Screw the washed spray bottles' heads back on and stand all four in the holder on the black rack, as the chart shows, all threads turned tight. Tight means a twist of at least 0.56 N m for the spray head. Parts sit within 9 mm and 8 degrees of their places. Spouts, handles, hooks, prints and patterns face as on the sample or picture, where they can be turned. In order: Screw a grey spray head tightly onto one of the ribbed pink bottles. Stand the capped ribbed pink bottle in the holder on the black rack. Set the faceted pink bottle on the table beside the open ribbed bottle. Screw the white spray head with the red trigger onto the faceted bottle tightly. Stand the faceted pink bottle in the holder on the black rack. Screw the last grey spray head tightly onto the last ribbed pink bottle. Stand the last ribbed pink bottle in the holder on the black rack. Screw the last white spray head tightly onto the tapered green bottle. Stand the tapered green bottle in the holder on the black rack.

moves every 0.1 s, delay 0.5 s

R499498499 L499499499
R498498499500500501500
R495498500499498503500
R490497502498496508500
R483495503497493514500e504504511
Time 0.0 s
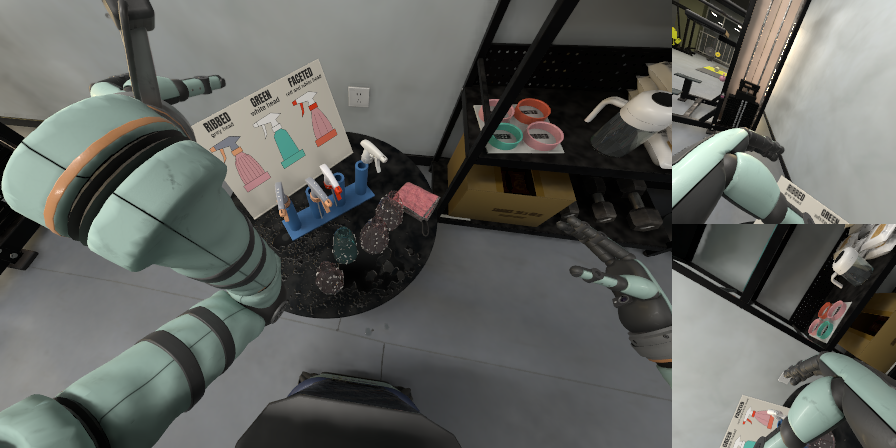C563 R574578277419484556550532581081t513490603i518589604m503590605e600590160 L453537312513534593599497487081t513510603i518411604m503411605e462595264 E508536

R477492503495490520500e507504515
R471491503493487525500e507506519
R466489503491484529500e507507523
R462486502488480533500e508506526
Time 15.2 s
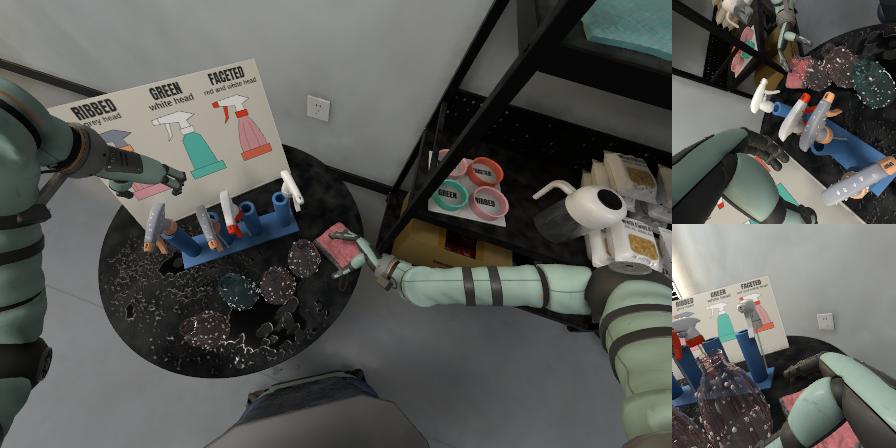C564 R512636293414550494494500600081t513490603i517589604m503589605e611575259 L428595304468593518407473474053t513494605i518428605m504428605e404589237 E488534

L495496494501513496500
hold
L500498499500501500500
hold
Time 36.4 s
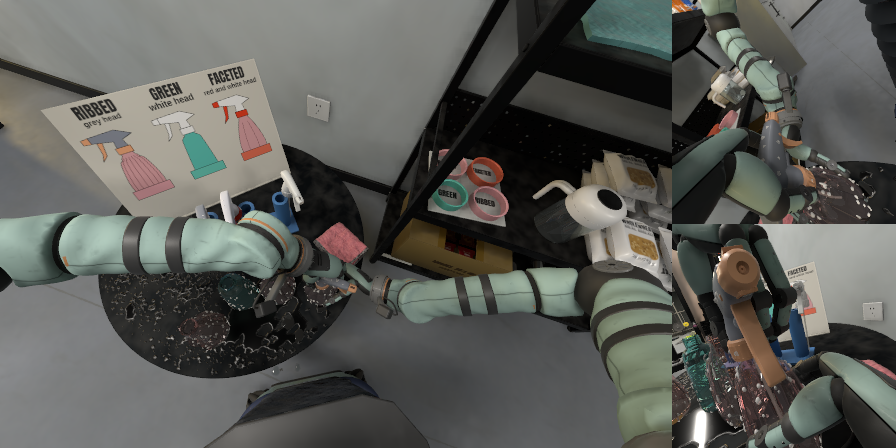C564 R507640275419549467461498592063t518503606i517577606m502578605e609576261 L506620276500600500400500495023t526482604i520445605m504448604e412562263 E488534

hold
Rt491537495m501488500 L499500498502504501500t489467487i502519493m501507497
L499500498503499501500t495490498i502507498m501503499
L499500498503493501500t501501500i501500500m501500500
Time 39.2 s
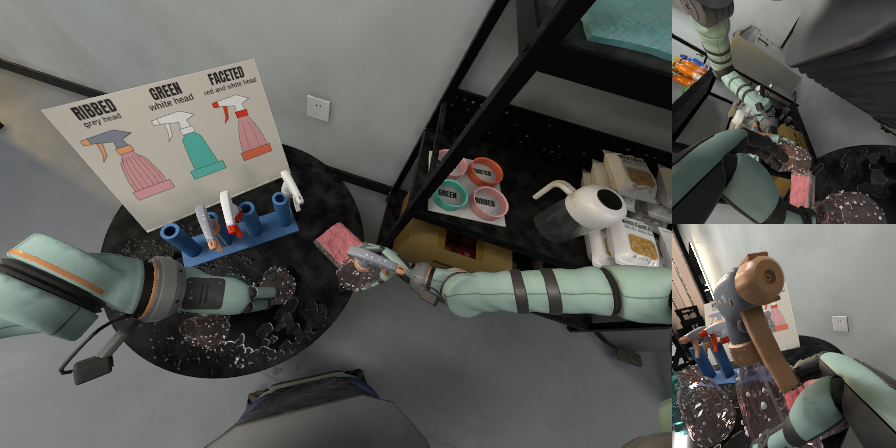C564 R531625284414550488487500599063t512503606i518577606m504580606e624556253 L470596260511597524401508514055t513495604i517427605m504427605e375540231 E488534

R556482518501528500500t504535496m499486499 L469504487502517502500
R554482519501528500500 L478503490501512502500
R549484523500526501500 L488501495500507501500
R543486527500523500500 L496500498
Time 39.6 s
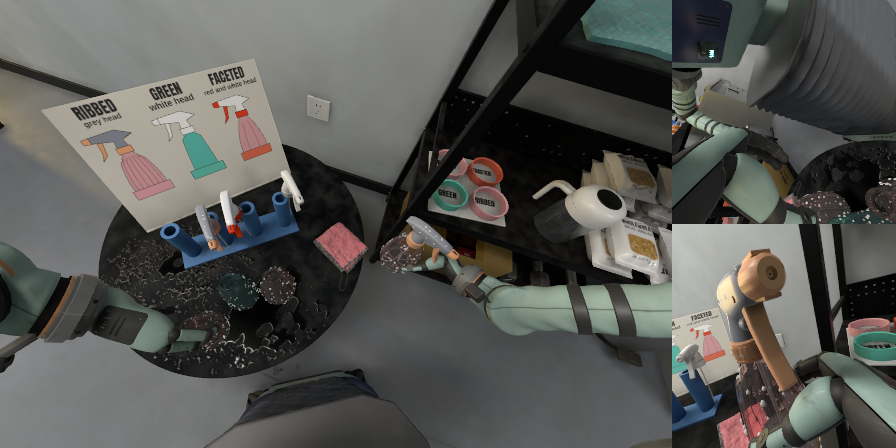C564 R556618293417550524528500596063t512503606i518577606m504579606e630541246 L451598252518595525413503550055t513495604i517427605m504427605e370531214 E488534

R534489531501519500500
R525492535501515500500
R517494539500511500500
R511495543500508500500
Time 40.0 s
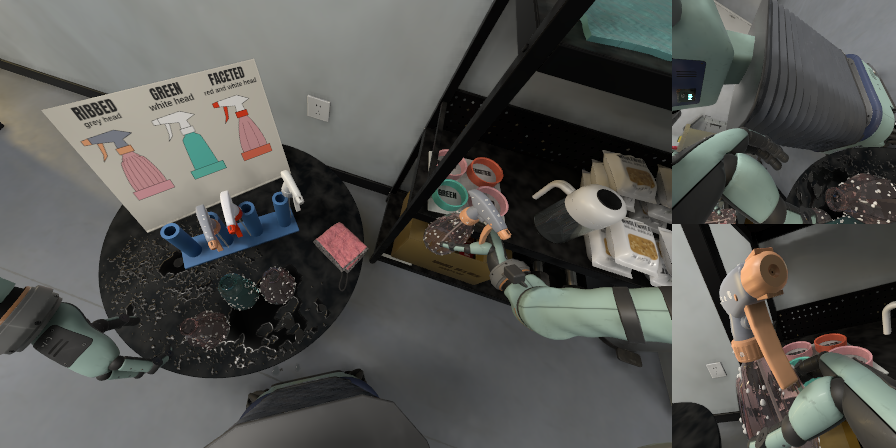C564 R580611303433550555564501577063t514503606i518577606m503579606e630530243 L441600248521595523425500566055t513495604i517427605m504427605e369527209 E488534

R506497546501506500500e495518516
R503499548501505500500e492520521
R502499550500505500500e490524522
R502499550500504500500
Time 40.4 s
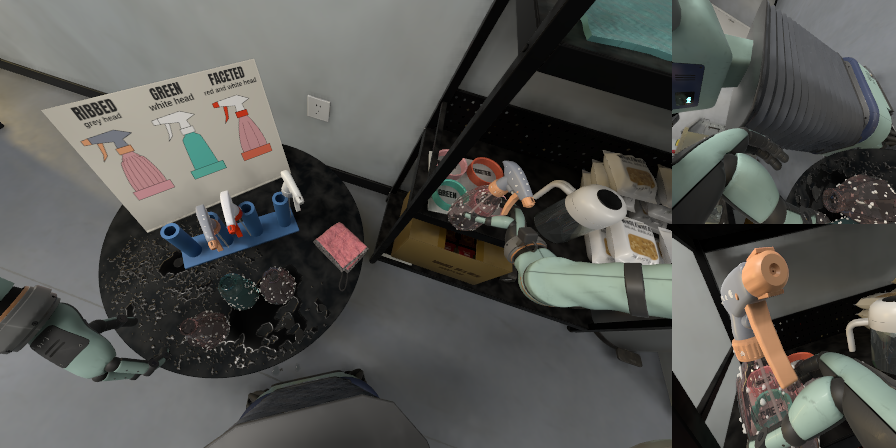C564 R593608319447550569580500561063t514503606i518577606m503579606e630529244 L441600248521595523425500566055t513495604i517427605m504427605e369527209 E488534

R501498547500504500500
R501498542500504500500
R500498533
R500498523501502500500
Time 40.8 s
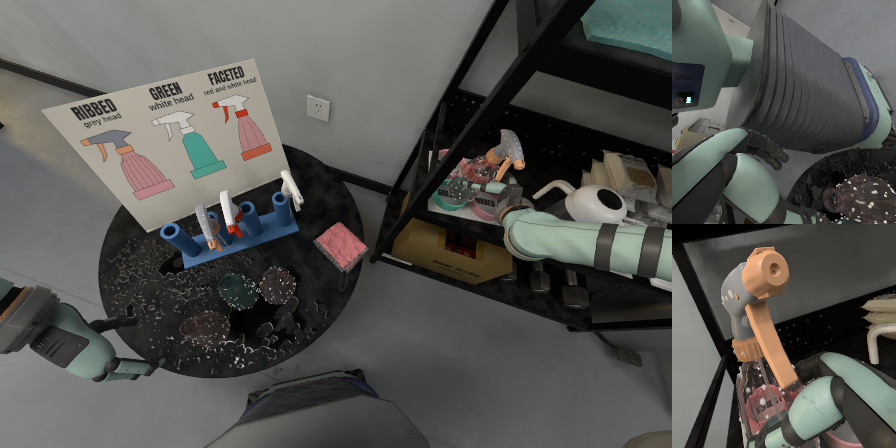C564 R595608340453550573584500554063t514503606i518577606m503579606e627537252 L441600248521595523425500566055t513495604i517427605m504427605e369527209 E488534

R499497511t501535496i499473497m501487499
R499498503
hold
R500498499
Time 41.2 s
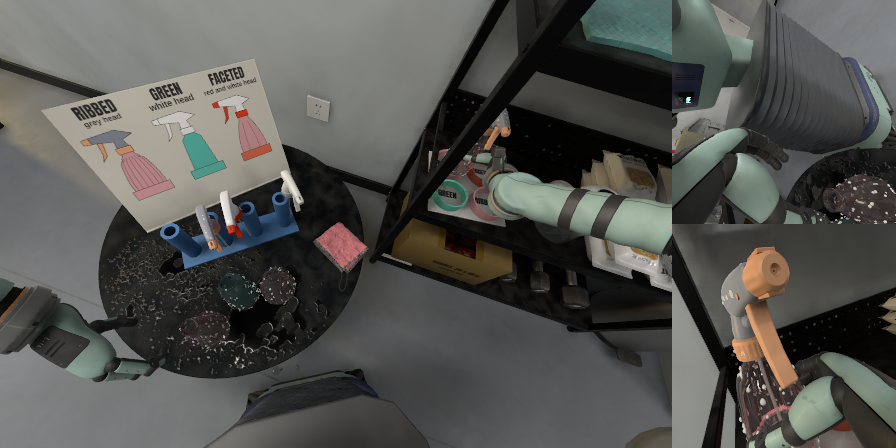C564 R596608358456550575586501550063t514503606i518577606m503579606e622545259 L441600248521595523425500566055t513495604i517427605m504427605e369527209 E488534

hold
hold
hold
R500497498
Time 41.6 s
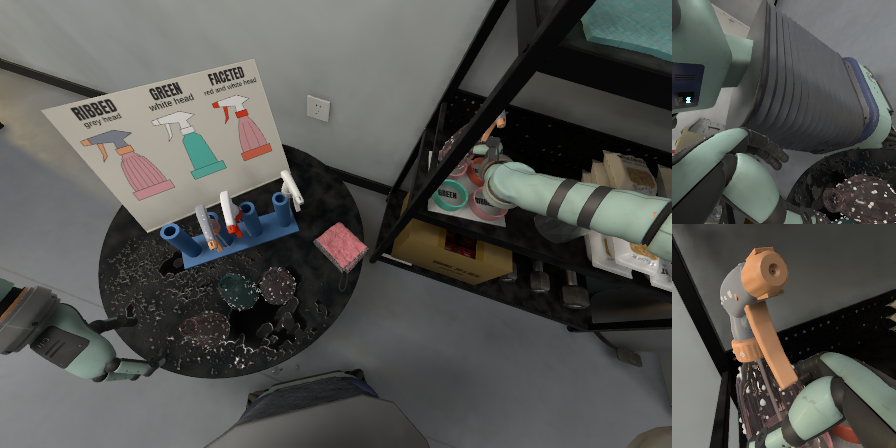C564 R596608362457550575587500549063t514503606i518576606m503579606e621547261 L441600248521595523425500566055t513495604i517427605m504427605e369527209 E488534

hold
hold
hold
R502505501500503500500 L501506501
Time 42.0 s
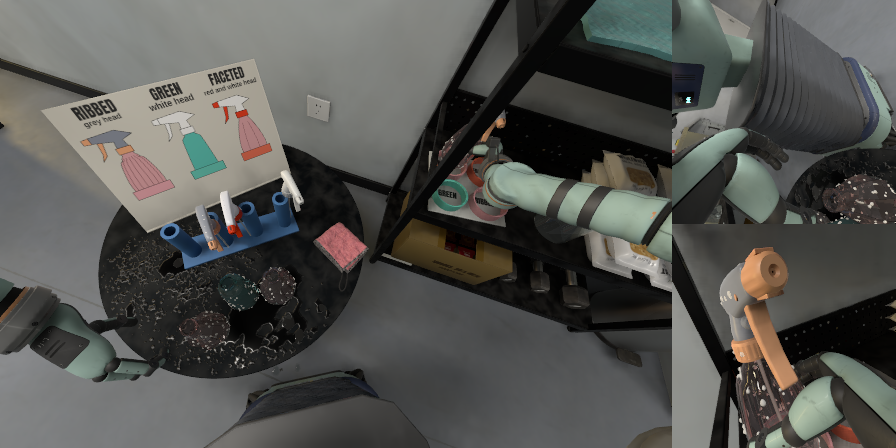C564 R596608361457550576587500549063t513503606i518576606m503579606e621547261 L441600248521595523425500566055t513495604i517427605m504427605e369527209 E488534

R504512502500506500500 L503515503
R503515501500505500500 L504522504
R502513499 L504524504
R501512499 L504523504501500501500e502518515
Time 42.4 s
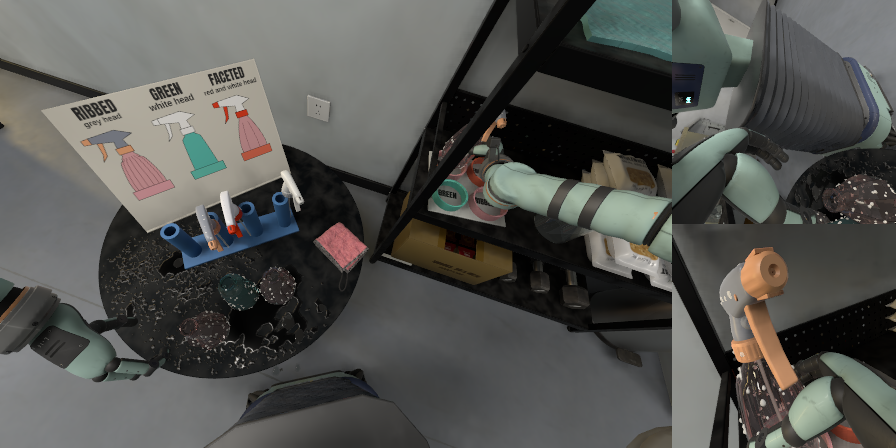C564 R596608361457550576587500549063t513503606i518576606m503579606e621546261 L441600248521595523425500566055t513495604i517427605m504427605e369527209 E488534

R500511499t500527499i499480499m501491500 L504521503e503516514
R499506499t500509500i500493500m500497500 L504518503
Rt500499500i500501500m500501500 L504515503
Rt500499500i500501500m500501500 L503513502
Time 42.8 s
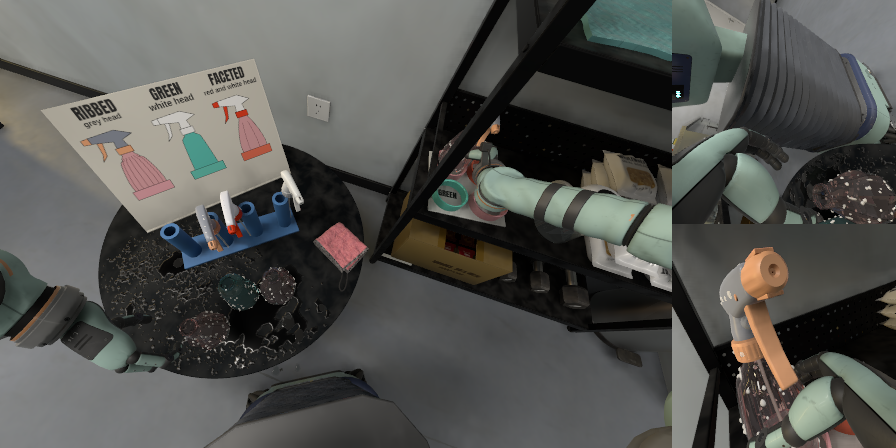C564 R598614362462550578590501544062t513502606i518576606m503579606e619552263 L443609249521595522425501566055t513495604i517427605m504427605e369534213 E488534

R500499499i500501500m500501500 L502511502
Rt500500501i500501500m500502500 L502506502
Rt500496499i500506499m500507500
Rt499490496i500512497m500512498
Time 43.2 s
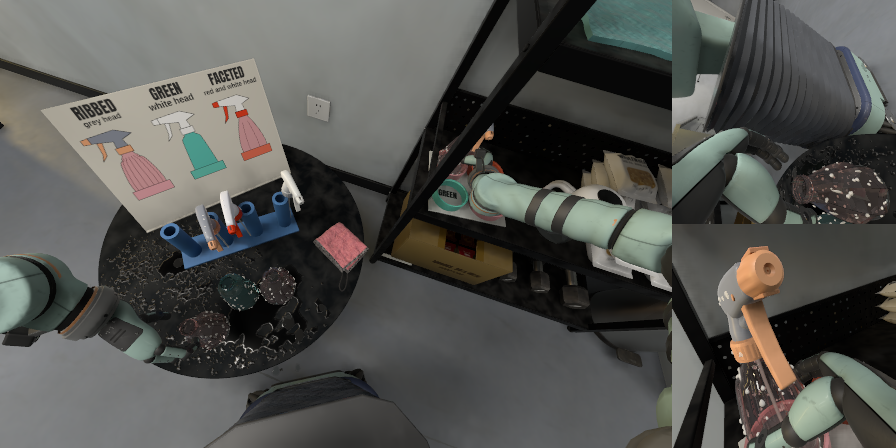C564 R598618362462550578590500544066t513500606i518578606m503580606e618554263 L444618251520595523425500566055t513495604i517427605m504427605e371541218 E488534

Rt498487495m500509498
Rt499492497
R501499497t500498499m500501499 Lt500494500i500506500m500505500
R502503494 Lt500488500i500512500m500510500
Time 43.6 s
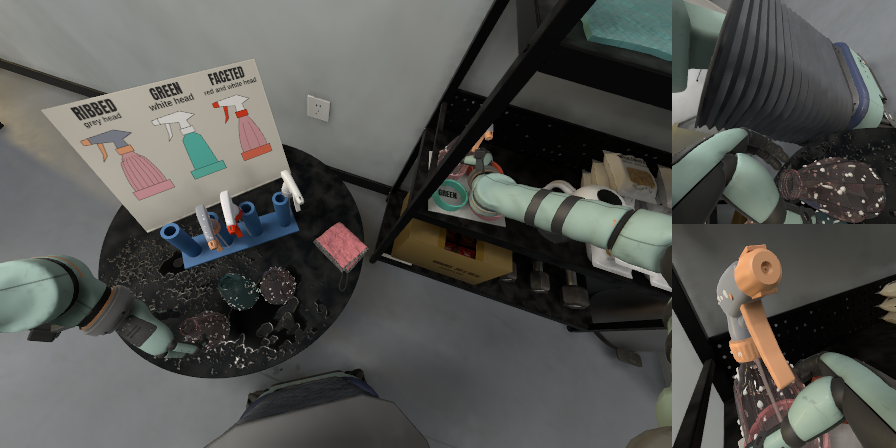C564 R598618362462550578590500544072t514497605i518581606m503583606e618554263 L445622252520595523425500566055t513495604i517427605m504427605e371544220 E488534

R505504488 L500499499t500488500i500513500m500512500
R508501480 Lt500489500i500512500m500511500
R509498474 Lt500490500i500511500m500511500
R506497469500501500500 Lt500491500i500505500m500510500
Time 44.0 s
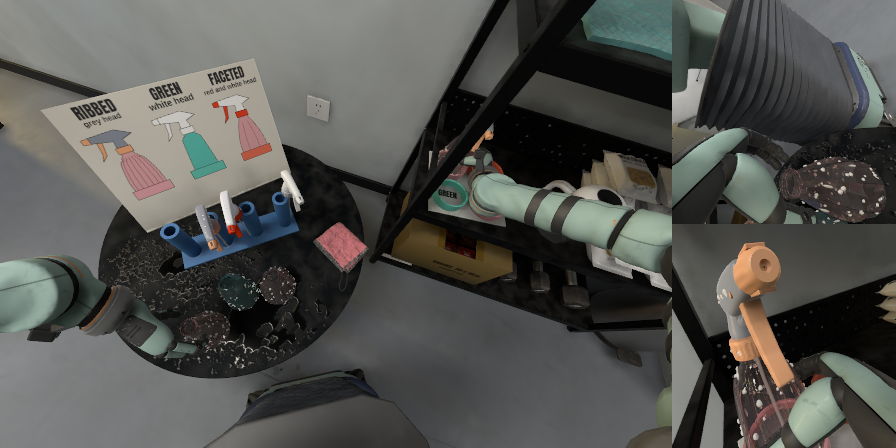C564 R598618362462550578590501544081t513486601i518592603m503593604e618554263 L445622252520595523425500566053t513493604i517428605m504428605e371544220 E488534

R500496462e510487489 Lt500497500i500499500m500504500
R493495454500502500500e509485489 Lt500499499i500502499m500499500
R487493447500503500500 Lt500494498i500506499m500500499
R484492443500503500500 Lt501489497i500509498m500503499
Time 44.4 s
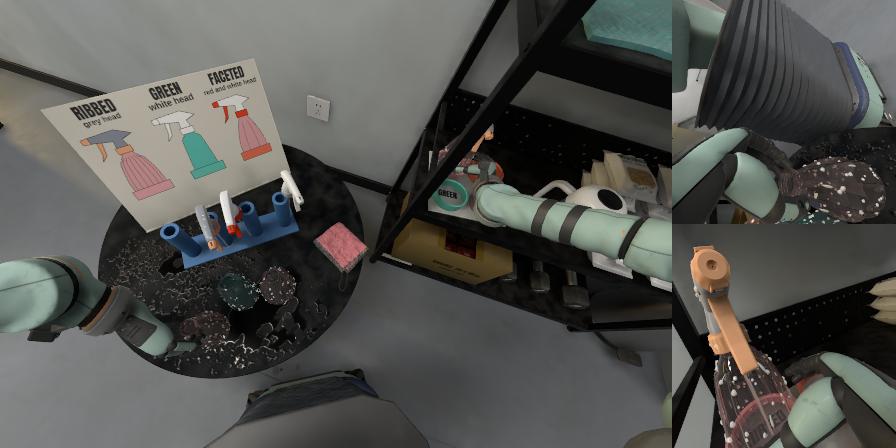C564 R601620354462550578590500543081t513487602i518592603m503593604e621552259 L445622252520595523425500566024t513480604i517443605m504442605e371544220 E488534

R482494442500502500500 Lt501488497i500509498m500504499
R479496445501500500500 Lt501488497i500509498
R473499449501496500500t500503502i500495502m500495502 L500494499
R465503453500492500500 L501484499t501488497
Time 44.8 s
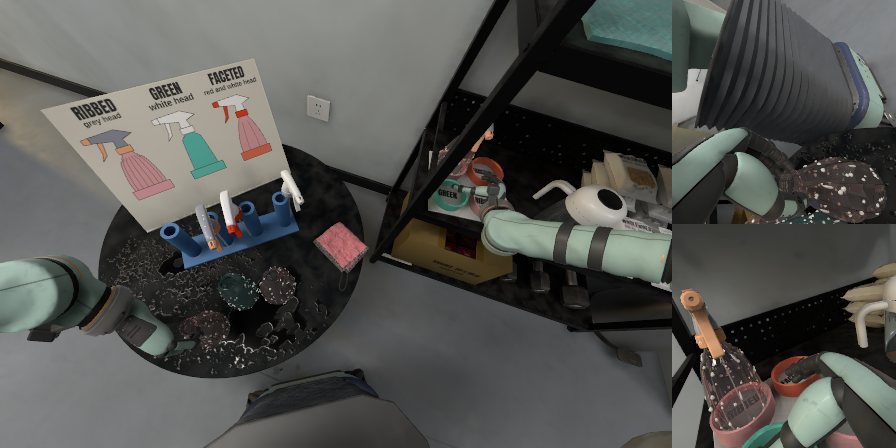C564 R598618334465550579592500540081t513487602i518592603m503593604e626545253 L445622252520595523425500566022t513479604i518444605m504444605e371544220 E488534

R459507456500488500500 L502474499
R453510460500484500500t500504501i500498501m500497500e496528500 L502467499
R449512463500481500500t500504501 L502464499
R447513465500480500500t500499500m500499500 L502464500
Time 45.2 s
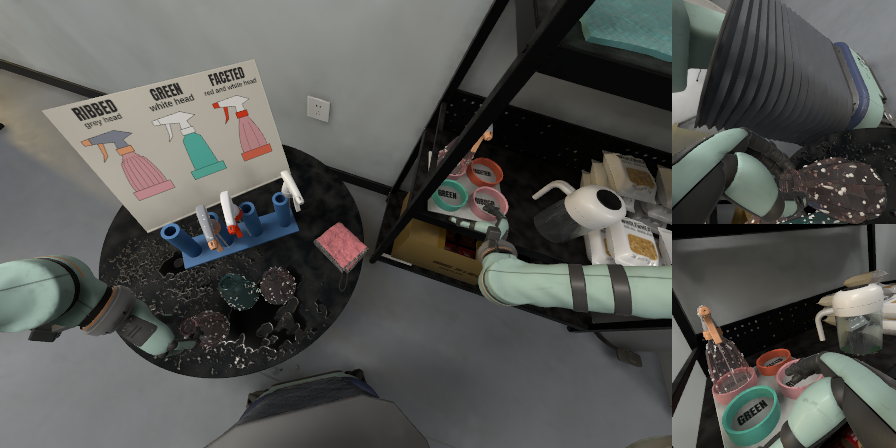C564 R589617310465550579591500541081t513488602i518591603m503592604e629544248 L445621252520595523425500566021t513478604i518445606m504446605e371543220 E488534

R447513465500481500500t499500500 L505467499
R447513465500481500500 L511471498
R447513466500481500500 L522479497
R449514469500482500500 L537490495e508512530
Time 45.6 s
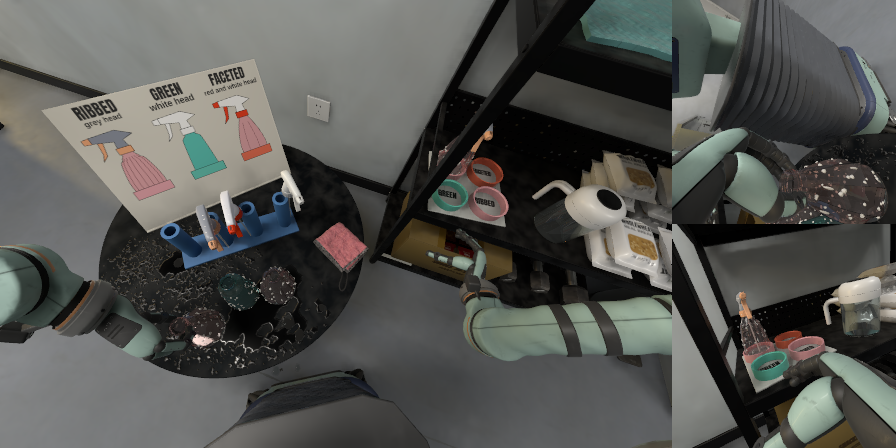C564 R568621292448550570580500560081t513492604i518587605m503586605e628555247 L446608252520595523425499566021t513478604i518445606m504445605e370536217 E488534

R452515474500485500500t500501500 L548497497500500499500e515521544
R456515480500489501500 L551499502e522524550
R463514485500493500500 L549499509e529521552
R473510490500496500500 L547499519e533519550
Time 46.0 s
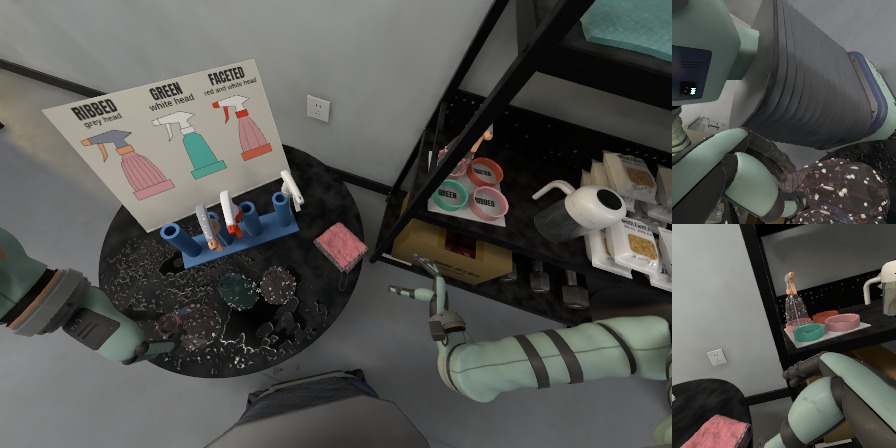C564 R548627279433550555564500577081t512492604i518586605m503587605e624568245 L450597252519595523425499566021t513478604i518445606m504445605e370531217 E488534

R483506494 L546499526
R492502497 L545498529
R498499499500499500500 L543499529
L541500529t502488497i499509497
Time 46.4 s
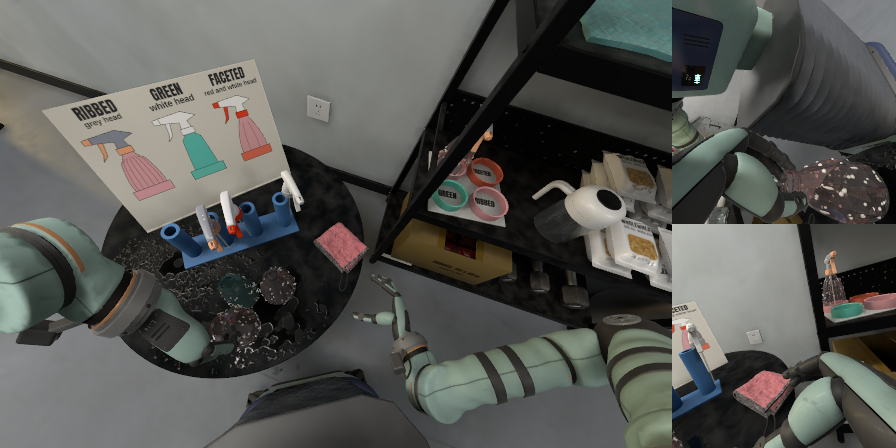C564 R526635268424550541548499588081t512493604i518586605m503586605e613587242 L473596253520595523425500566021t513478604i518445606m504445605e380541240 E488534

R500499499 L535507525
R500499499 L522519516
L511529508
L505535504
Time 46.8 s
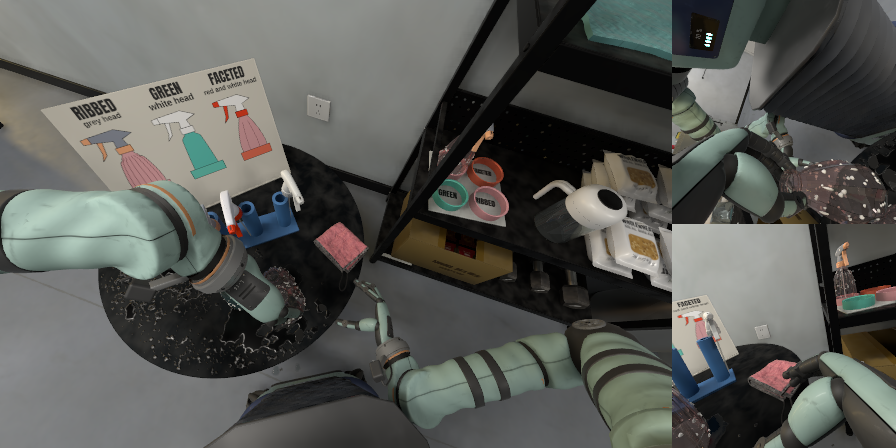C564 R521636266423550540546500589081t512493604i518586605m503586605e610590241 L492596265520595523425500566021t513478604i518445606m504445605e397546258 E488534

L503536502
L502533501e506520496
L502526500
L501518500
